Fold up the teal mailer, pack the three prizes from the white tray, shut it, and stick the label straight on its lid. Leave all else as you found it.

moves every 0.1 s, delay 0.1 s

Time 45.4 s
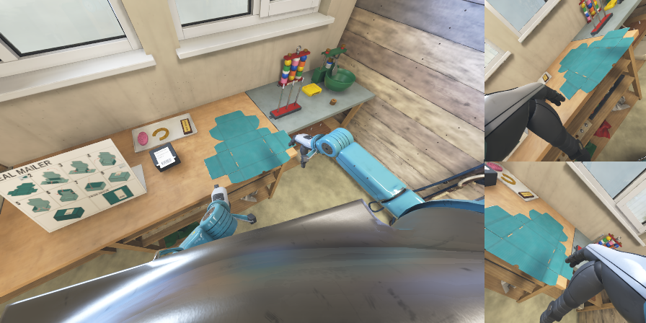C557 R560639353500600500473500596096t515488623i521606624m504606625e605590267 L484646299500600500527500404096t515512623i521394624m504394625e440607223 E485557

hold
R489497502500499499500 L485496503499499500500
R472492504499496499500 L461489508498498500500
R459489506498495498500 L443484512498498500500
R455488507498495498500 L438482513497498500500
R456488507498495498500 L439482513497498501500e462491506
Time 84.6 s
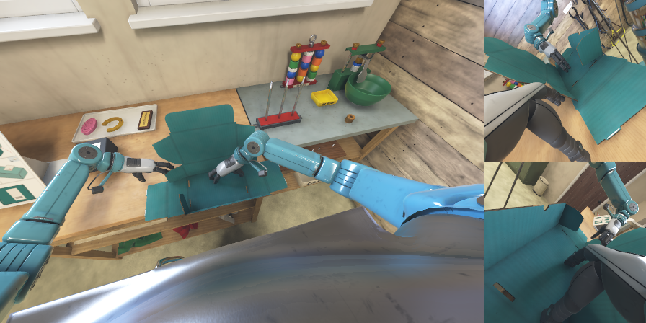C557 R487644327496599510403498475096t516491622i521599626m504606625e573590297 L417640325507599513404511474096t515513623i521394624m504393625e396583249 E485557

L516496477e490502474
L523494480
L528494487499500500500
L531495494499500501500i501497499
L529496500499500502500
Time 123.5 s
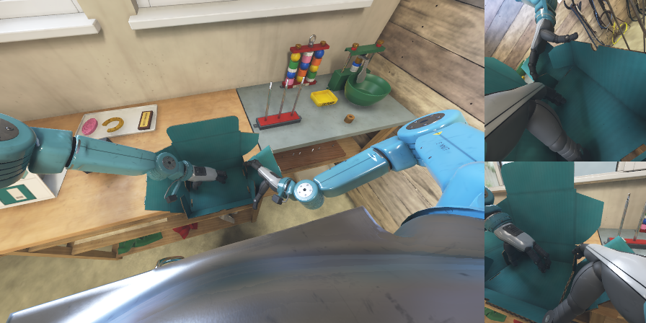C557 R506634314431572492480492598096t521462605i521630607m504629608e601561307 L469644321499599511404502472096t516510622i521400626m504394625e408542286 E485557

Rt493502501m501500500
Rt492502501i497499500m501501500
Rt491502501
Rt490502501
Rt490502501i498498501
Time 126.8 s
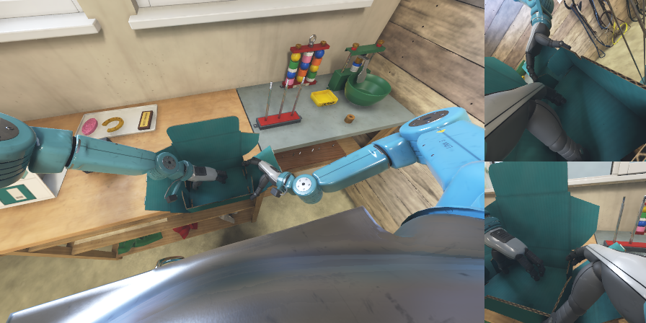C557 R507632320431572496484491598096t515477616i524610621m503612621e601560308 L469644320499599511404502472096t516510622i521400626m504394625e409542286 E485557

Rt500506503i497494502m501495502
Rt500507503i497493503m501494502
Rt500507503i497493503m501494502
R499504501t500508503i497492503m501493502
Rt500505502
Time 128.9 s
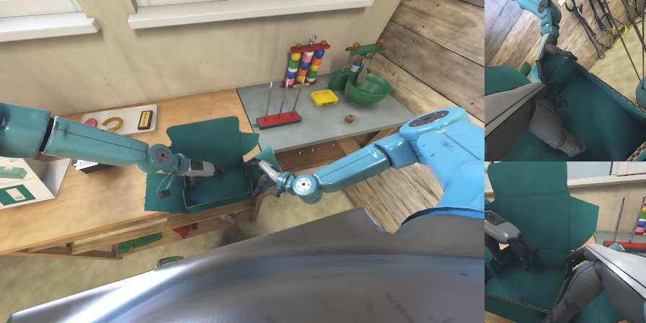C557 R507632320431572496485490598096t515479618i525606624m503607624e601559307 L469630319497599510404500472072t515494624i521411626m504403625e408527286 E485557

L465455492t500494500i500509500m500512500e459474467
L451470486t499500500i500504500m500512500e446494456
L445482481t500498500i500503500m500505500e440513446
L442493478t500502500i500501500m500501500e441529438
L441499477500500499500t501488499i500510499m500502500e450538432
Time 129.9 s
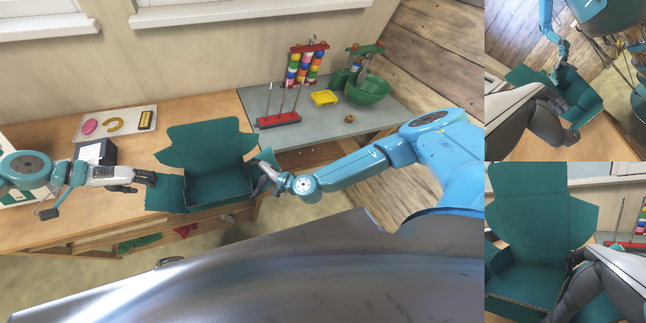C557 R507632320431572496485490598096t515479618i525607624m503607624e601560308 L422613301518597514407522470042t515481624i521425625m504422625e369538232 E485557

L479515495506497481500e504527491
L485512496505498485500e506531491
L486512495503498486500e509536490
L486513494503498486500e511537492
L487523495503498487500e516541499
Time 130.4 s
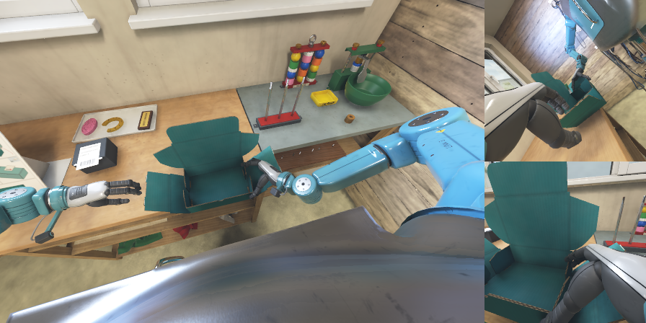C557 R507632320431572496485491598096t515479618i525607624m503607624e601560307 L412620298550583524423556470048t515485624i521421625m504421625e371555224 E485557

L492541497503498488500e526552510
L497544497502499491500e530549515
L500527498501499495500e519528510
hold
L500501501
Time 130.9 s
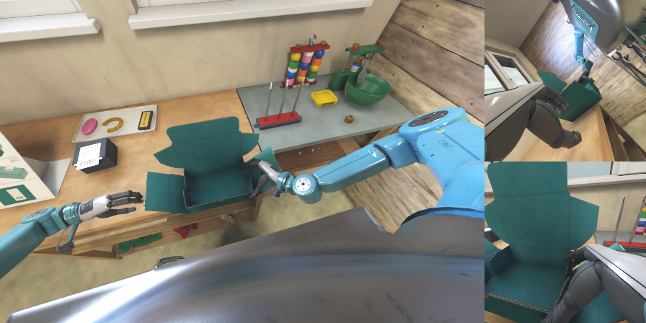C557 R507632320431572496485491598096t515479618i525606624m503607624e601560307 L408635295564571529436571471048t515485624i521421625m504421625e382576228 E485557

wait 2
R499502501
R499502502
hold
R499502502
hold
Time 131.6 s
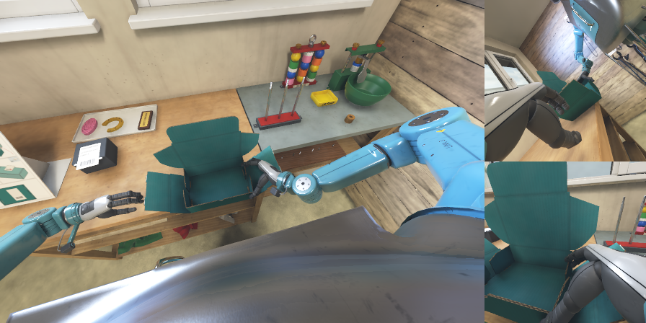C557 R506632320431572496484491598096t515479618i525606624m503607624e601559307 L408635296564571529435570471048t515485624i521421625m504421625e382576228 E485557

hold
hold
R499501501
hold
hold
R499500501
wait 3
R499500502
R499499502
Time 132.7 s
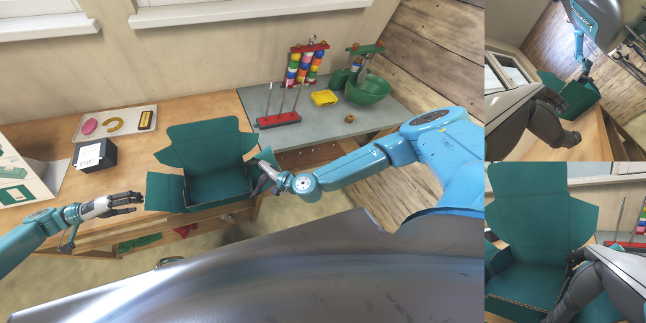C557 R506632320431572496484491598096t515479618i525606624m502607624e601559308 L408635296564571529435570471048t515485624i521421625m504421625e382576228 E485557

hold
hold
R500500501
hold
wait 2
L509499502
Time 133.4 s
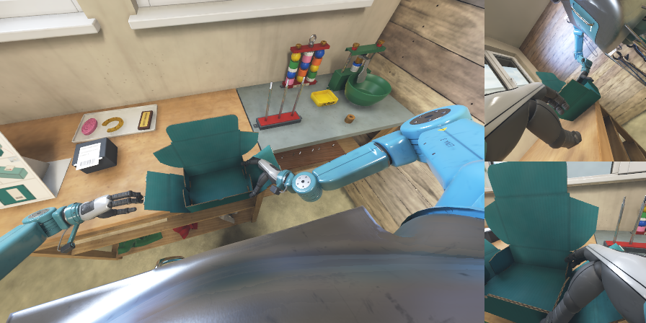C557 R506632320431572495484492598096t515479618i524606624m502606625e601559308 L408635296564571529435570471048t515485624i521421625m504421625e382576228 E485557

L517497504e501504494
L521495506499501500500e503505493
L522492507499502501500e502504494
L522487508499504503500e499500496
L522483509498506506500e497496499
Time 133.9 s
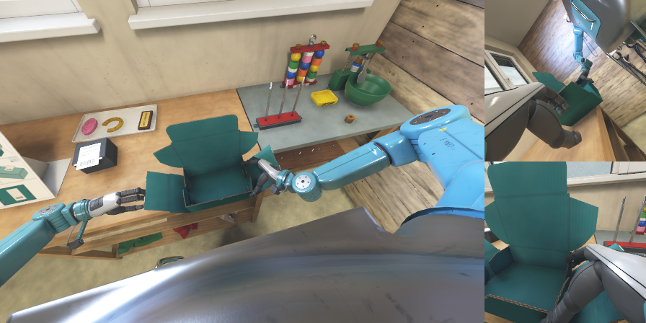C557 R506632320431572495484492598096t515479618i524606624m502606625e601559308 L416633298564572528435570471048t515485624i521421625m504421625e383577225 E485557

L521481510496507510500
L521481511495507514500
L522483510495506516500
L521485509495504515500
L513491505497502510500
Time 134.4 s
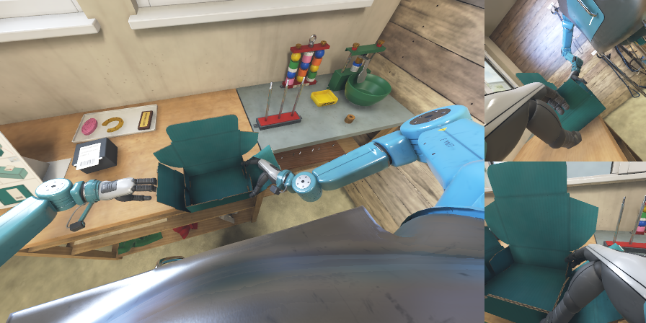C557 R506632321431572495485492598096t515479618i524606624m502606625e601559308 L427625303551585515419553475048t515485624i521421625m504422625e379571227 E485557

L506497502
L502501500m500499500
hold
hold
R498504498 L512499502498500505500m500498500
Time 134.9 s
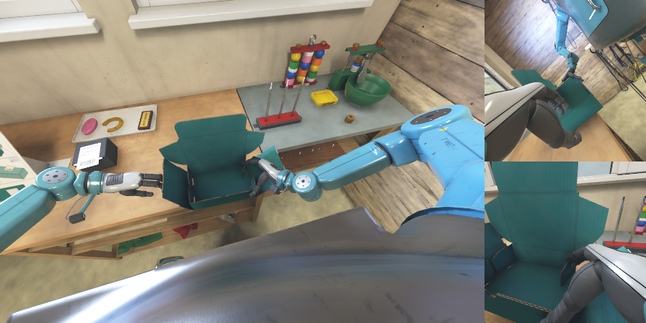C557 R507631321431572496485492599096t515479618i524607623m502607624e602558308 L430622304544589513415545475048t515485624i521421625m504422625e378569229 E485557

R498506497 L523495505497500509500
R498506497 L530493507
L533494508
R499503499 L532498508
R500501500500499500500i499503498m500509496 L529503508
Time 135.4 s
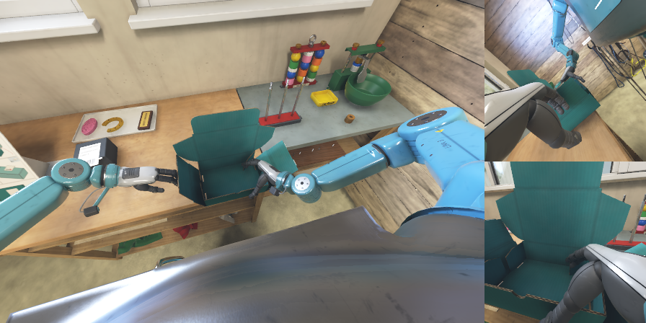C557 R506633320431572495485492598096t515480618i521606624m504604625e601560307 L442619307537592511411538474049t515485624i521421625m504421625e379568233 E485557

R500500500i500507496m500509496 L526509506500500499500e509509513
L522515505501500498500m500501500e510511510
L516519507504500500500
L511520507507500505500
L507519508507499512500
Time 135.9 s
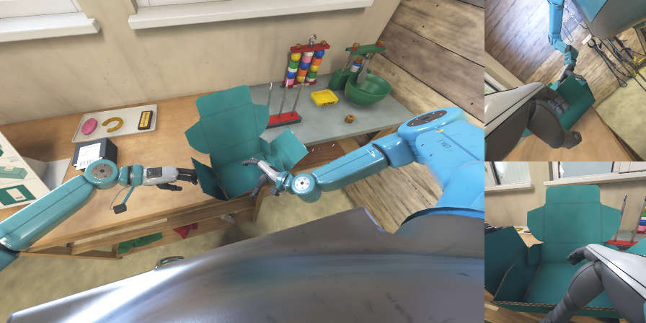C557 R506633320431572495484492598096t515480619i521613620m504613621e601560307 L453626311537592514411539475048t515485624i521421625m504421625e384574239 E485557

L504517509507498518500
L502515510507497521500
L501514509506497521500
L500511509506496519500
L500509509506496516500
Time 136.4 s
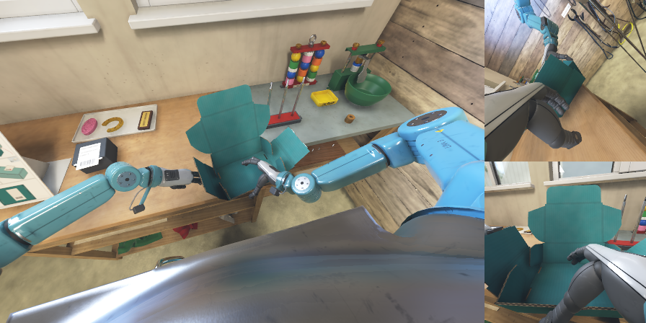C557 R506633320431572495484492598096t515480619i521613620m504613621e601560308 L454635316505597526404511475048t515485624i521421625m504421625e385573245 E485557

L500505506504497510500
hold
hold
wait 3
R500499499 L500499500
hold
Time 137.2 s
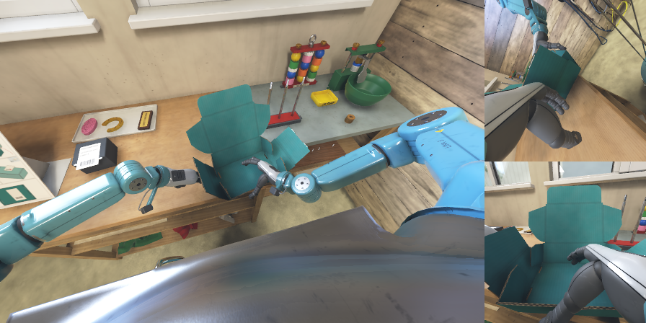C557 R506633320431572495484492598096t515480619i521613620m504613621e601560308 L453636318492595530404501472048t515485624i521421625m504421625e387574247 E485557

hold
hold
R503492498t500496498i500507496m500506496 L479498485t500506500i500494500m500493500
R505484496t501489493i500512491m500512491e508489499 L459494472t500511500i500489500m500486500
R506479496t501484489i500516488m500512491e510485499 L456481467t500516500i500484500m500483500
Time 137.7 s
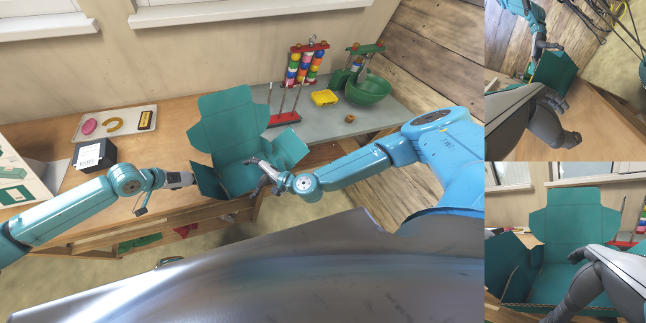C557 R507631319431572495484492598096t515478618i521616618m504616619e601559307 L448635314492595530404501472054t515487624i521418625m504418625e385572244 E485557

R505479499t499488490m500512491 L468466473t500518500i500483500m500483500
R506479504t499494493 L489455484497498499500t500518499i500486500m500484500
R506480506499500500500i500502498 L510450495494496499500
R508484510498500500500 L532457507491492498500i500495499e506497529
R510488513498500500500 L547468517488489497500e518508548
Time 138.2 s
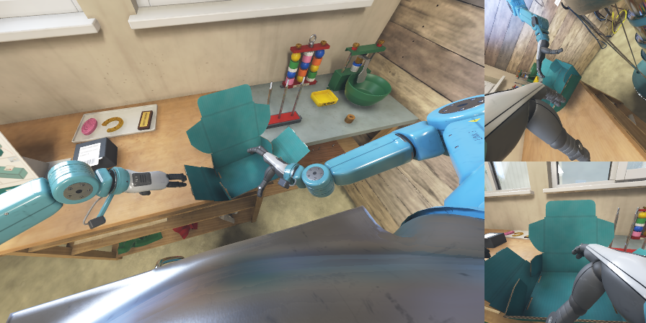C557 R510620320431572494484492598096t515464606i521630607m504630609e607551306 L441615305492597525405501468096t515511623i521397625m504394626e374559233 E485557

R512493517497500499500 L554476524488489497500
R513497518497500499500 L555482527491491497500
R513499518497500499500 L555490529495495498500
R513500518497500499500 L554497531
R513500519497500499500 L553503532
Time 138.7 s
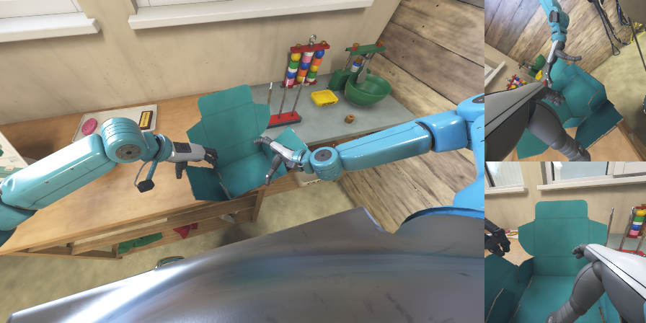C557 R516617329432573491484498599096t515464606i521630607m504630609e612544304 L469606317494599508411499454096t515512623i521395624m504394625e389565260 E485557

R513500519497500499500 L553508532
R513500518496500499500 L553516529
R512500517 L548522524
R508500511498501500500 L530518514
R503500504 L511508505
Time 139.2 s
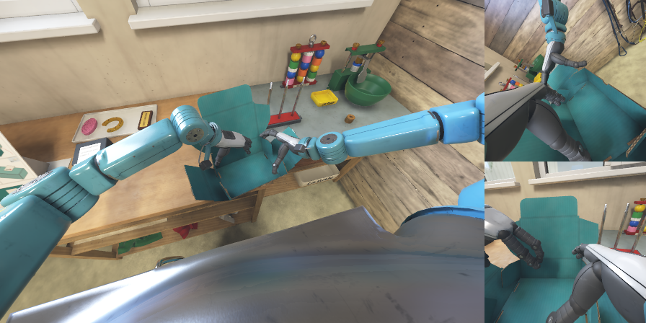C557 R523618338433573486484503599096t515464606i521630607m504630609e614540302 L495613332494600508411498454096t515512623i521395624m504394625e415569278 E485557

R499499500500500500500
hold
hold
hold
hold
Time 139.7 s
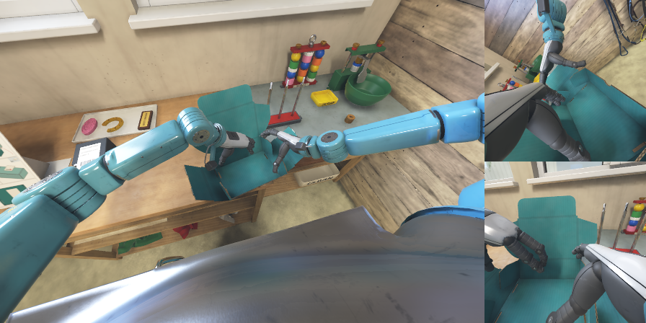C557 R523617338433573486484504599096t515464606i521630607m504630609e614540302 L496614332494599509411499454096t515512623i521395624m504394625e418570278 E485557

hold
hold
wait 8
L501527502e503508496
L501554503500499500500e509518491
L501567502
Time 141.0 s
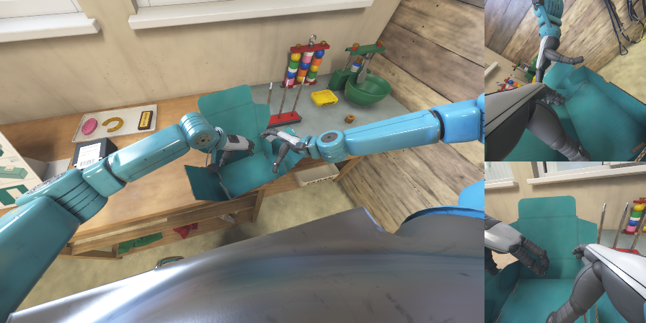C557 R523617338433573486484504599096t515464606i521630607m504630609e614540302 L496621333494599509411499454096t515512623i521395624m504394625e418571278 E485557

L501563500
L500546499
L500525500
L500510500
L499504499
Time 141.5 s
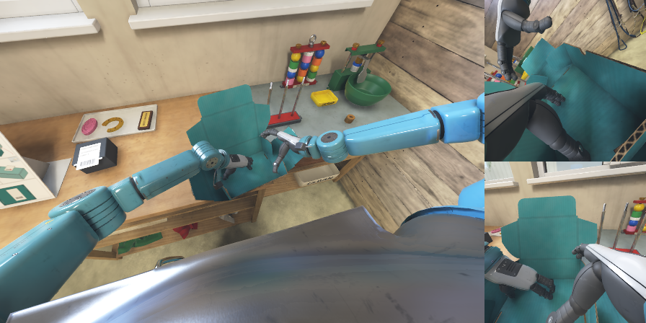C557 R523617338433573486484504599096t515464606i521630607m504630609e614540302 L496644333495599509411500454096t515512623i521395624m504394625e425581273 E485557

R498501499 L494503497
R495502497 L489503495499502501500
R491502494 L482502492499503501500
R488501492 L476502490499504501500m501504501
R486501490 L471502488499505501500
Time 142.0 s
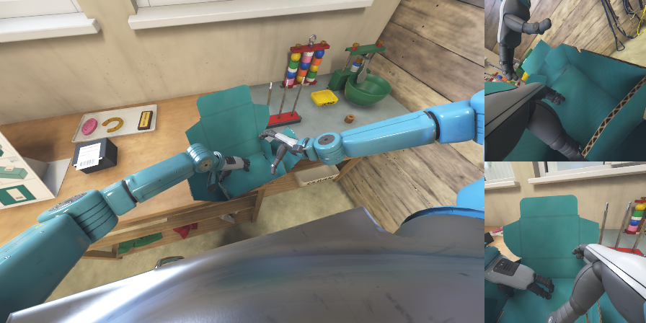C557 R520618336433573486484504599096t515464606i521630607m504630609e613540303 L491645331496599510410500456096t515512623i521394624m504390625e420581271 E485557

R485502490 L468502487499506501500m501505501
R485503489 L467502486499506501500
R484502489 L468502486499506501500m500505501
R485502490 L469502486499505501500m500505501
R486502491e488502510 L471502487499505501500m500505501
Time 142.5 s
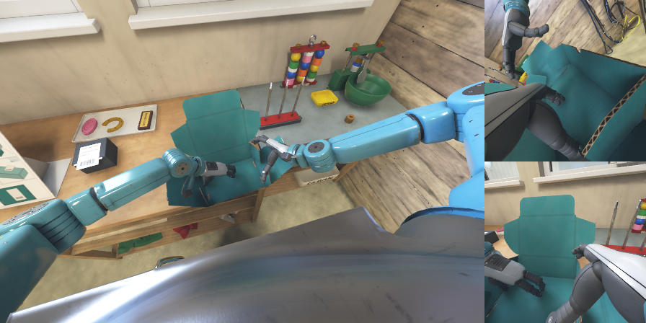C557 R512619331433573486484504599096t515464606i521630607m504630609e608543307 L476644325497599511406501465096t515512623i521394624m504392625e407579265 E485557

R489502492e488500510 L476502489499504501500
R491501494e491500507 L481502492499504502500t500501499m500505501e487493495
R494501496 L486502494
R496500497 L490503495
L494503497498501501500t500501500
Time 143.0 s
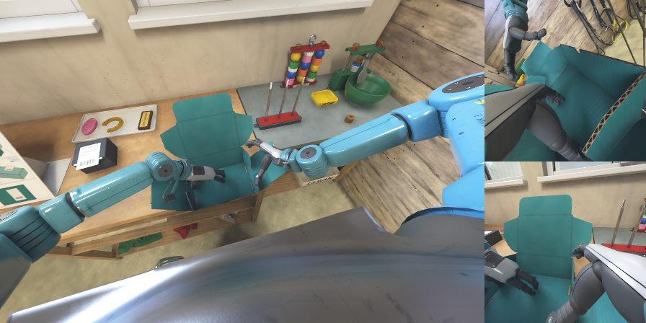C557 R508620327433573486484504599096t515464606i521630607m504630609e603544311 L467644320497599511404500471096t515512622i521394624m504393625e399576261 E485557

R499500500
Lm501505501
Lt500499500
Lt500499500m502504502
Lt500500501
hold
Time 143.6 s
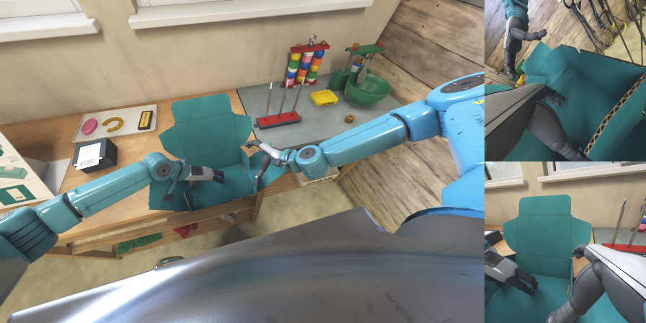C557 R507620327433573486484504599096t515464606i521630607m504630609e603544312 L466644320498599510404501472096t515511623i521394624m504395625e398576260 E485557

Lm501503501
hold
L499503498499500502500m500502501
hold
Lm500501500
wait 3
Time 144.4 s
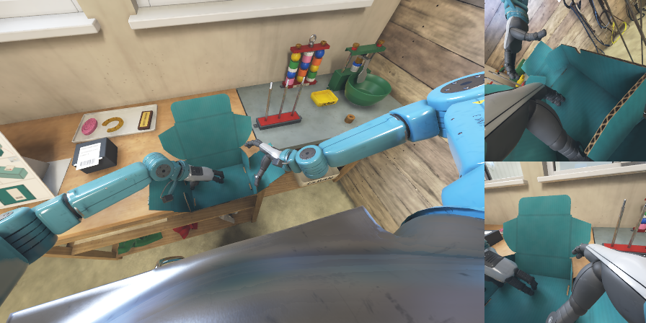C557 R507620327433573486484504599096t515464606i521630607m504630609e603544312 L466644320497599511404501472096t515512623i521394624m504394625e398576260 E485557

Lm500501501
hold
hold
hold
L499503500
hold
hold
L499503499
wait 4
Lm500502500
Lt499500499
hold
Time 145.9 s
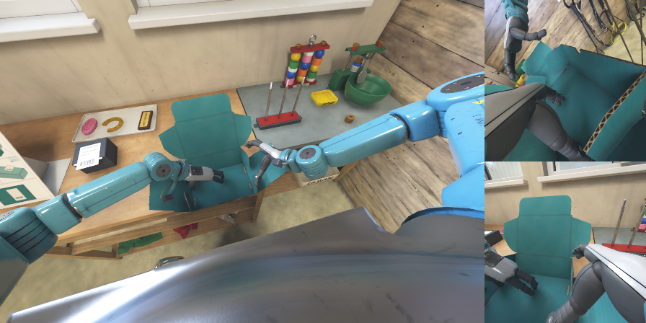C557 R507620327433573486484504599096t515464606i521630607m504630609e603544312 L466644320497599511404501472096t515512623i521394624m504394625e398576260 E485557

hold
Lt500501501
Lt501500501
Lt501500501m500502501
hold
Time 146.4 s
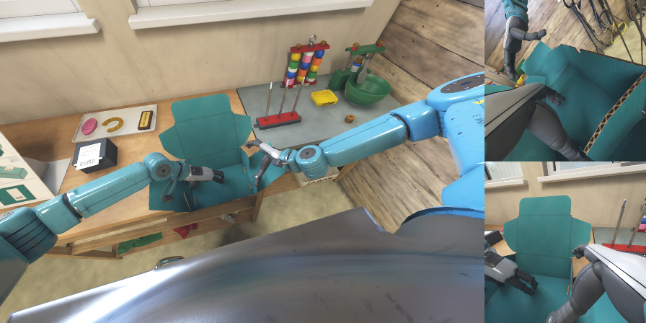C557 R507620327433573486484504599096t515464606i521630607m504630609e603544312 L466644320497599510404500472096t515512623i521394624m504394625e398576260 E485557

hold
hold
R503502505499499500500 L502498500
R505503510499497500500 L505494502499499501500m501501502
R506503511 L510494504499497501500m501501501
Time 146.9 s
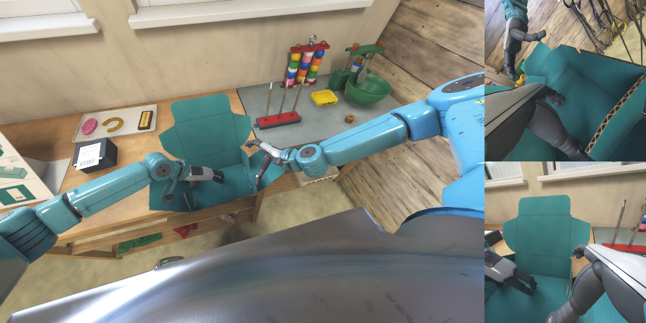C557 R508620329433573485483505598096t515464606i521630607m504630609e603544311 L466644320497599510404500471096t515512623i521394624m504395625e398576260 E485557

R505504508500498500500 L513498505500497501500m500499500
R501513504 L509508503500498500500
R497522500 L503516501500499500500
R491519498 L499513500
R488512497 L498512499m499497500
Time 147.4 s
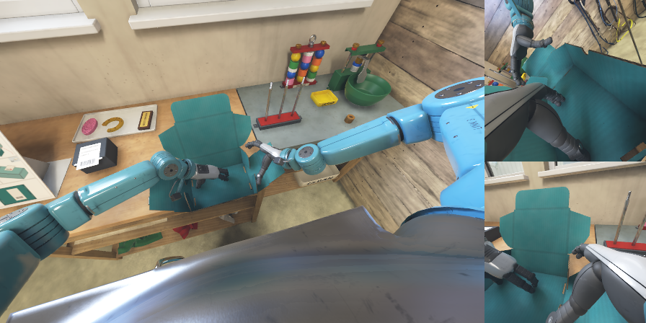C557 R509626331434573483480505598096t515464606i521630607m504630609e603546311 L471645322498599511405501468096t515512623i521394624m505396625e401577263 E485557

R488508496501499500500
R491506495 Lm499496501
R496504493500499500500
R500503491 Lm499495501
R503502491m500499500 Lm499494501
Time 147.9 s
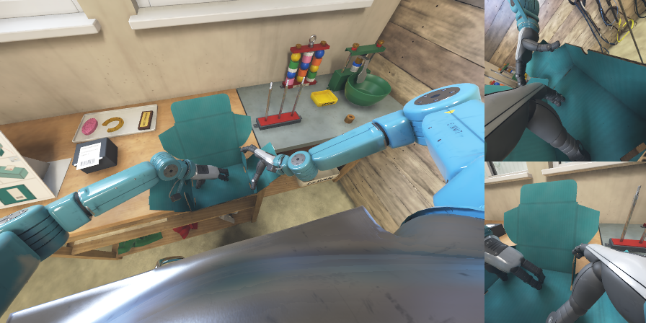C557 R504629328434573483479504598096t515464606i522630607m504631608e598551313 L471645322498599511405502468096t515513623i521394624m505396625e401578262 E485557

R503502492499500499500 Lm498494501
R502502492 Lm498493501
R502502493498500500500
R503502493498500500500i498499500 Lm498492501
R503502493 Lm498492500
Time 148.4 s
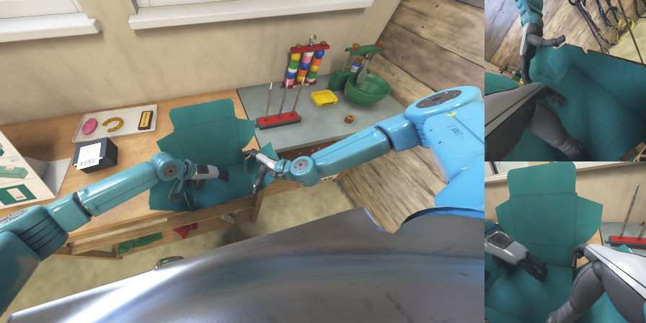C557 R506630323434573482479505598096t515464606i522631607m504631608e600551312 L471645322499599512405502468096t515513623i521394624m505396625e401578262 E485557

R503505496502498501500 Lt501499500m498491500
R502509499506497502500i498499501m501498501
R501511501510498503500
R500512502512499504500 Lm500498500
R501510503509500503500i497498501 Lt500497501m501501501
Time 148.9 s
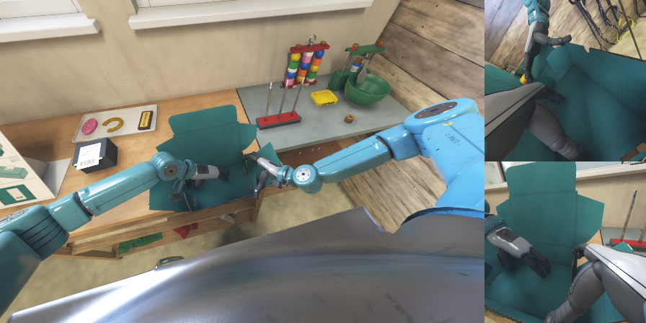C557 R507633321432572487476495597096t519462605i522630607m503630608e601556309 L471645323498599511405502468096t515514622i521394624m502388625e401578262 E485557

Ri498498501 Lm501502501
Rt493502502m501500500 Lt501497501m502503501
Rt491503503 Lm502504501
Rt490503503 Lt501496501m502505501
Rt489503503 Lm502507501
Rt487503503i499498501 Li500499500m503508502
Rt486504503 Lt502494502m503509502
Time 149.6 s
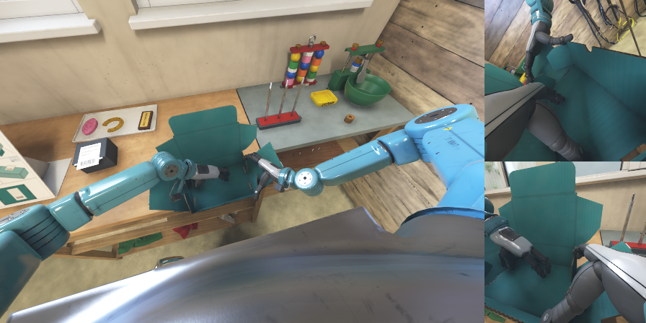C557 R507633321431572489476492597096t524462605i521630607m504630608e602558308 L471645323498599511405501468096t515514622i521394624m502388624e401578263 E485557

Rt484504503m501501500 Lt502493502
Rt483504503 Lt502492502m503511503
Rt482505503 Lt502491502
Rt481505502 Lt502491502m503512502
Rt479505502 Lm503512502
R498508506t479506502i499499501 Lt501493501m503512502
Lt501495501m503512503
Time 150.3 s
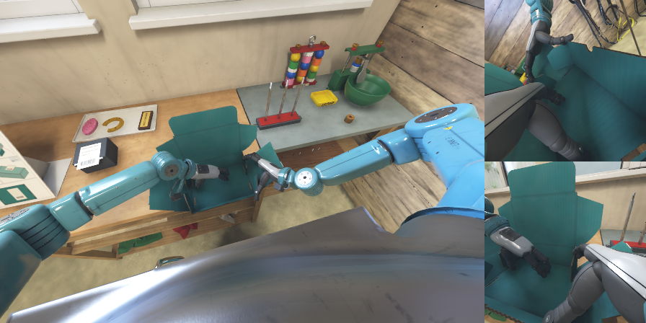C557 R507633321431572488476493597096t520462605i521629607m504631608e602557308 L471645323497599511405501468096t516511623i521395624m504392624e401578263 E485557

Rt481506503 Lt501497500
Li500498499
Rm500499500 Lt500497501i500499500
Rt482507503 Lm501507502
Lt500496501
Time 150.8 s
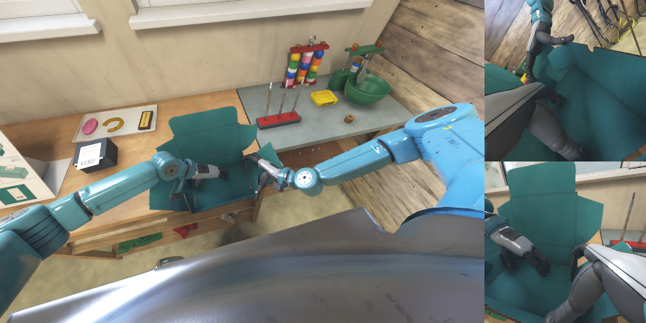C557 R507633321431572488476494597096t518463605i521630607m504631608e602557308 L471644323498599512405502468096t516510623i521395625m505396626e401578263 E485557

Lm501505502
Rt482507504i500499501
Lm501505501
Lt500497501m500504501
Rt482508504
Lm500503501
hold
Lt500497500m501502501
Lt500498500
Rt482508505
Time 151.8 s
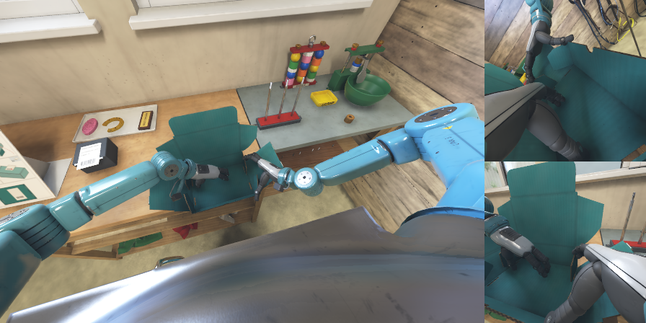C557 R507633321431572488476494597096t518463605i521630607m504630608e602557309 L471644323498599511405501468096t515510623i521394624m504396625e401578263 E485557

Lm501501502
hold
hold
Rt482508504 Lm501500501
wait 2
Lm501499501
Lt501498500
Rt482509505
Ri499499500 Lm501498501
hold
Lm500498501
